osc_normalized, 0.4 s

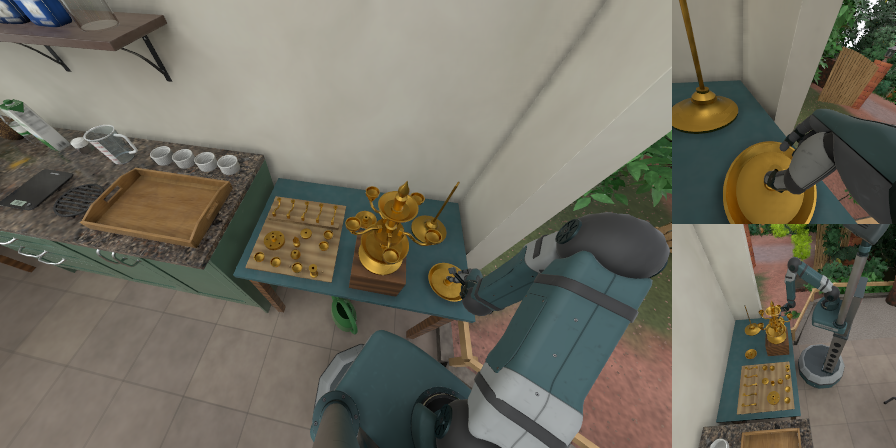R 524 72 83, 20 41 -89, 90 -44 0, 23, tips 15 21 124, 15 73 125, 6 43 74. Base. Head 40 56. Camera -6 218 895, 43 36 -83, 64 -77 0

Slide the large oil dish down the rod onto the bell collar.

[0.005, -0.008, -0.077, 0.003, 0.000, -0.005, 0.53, 0.000, 0.000, 0.000, 0.000, 0.000, 0.000, 0.000, 0.000, 0.000, 0.000, 0.000, 0.000, 0.000, 0.000]
